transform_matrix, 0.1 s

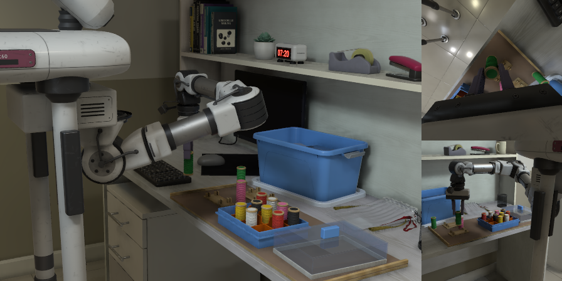R 585 248 164, 1 1 -100, 61 80 1, 30. Base. Camera -170 -1272 579, 47 86 -22, 88 -48 1
matrix: -0.796 0.605 0.011 0.585 0.605 0.796 0.006 0.248 -0.005 0.011 -1.000 0.164; gripper: 0.030
base: 0.000 0.000 0.000

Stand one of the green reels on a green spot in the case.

matrix: -0.796 0.606 0.007 0.588 0.606 0.796 0.002 0.193 -0.004 0.006 -1.000 0.166; gripper: 0.027
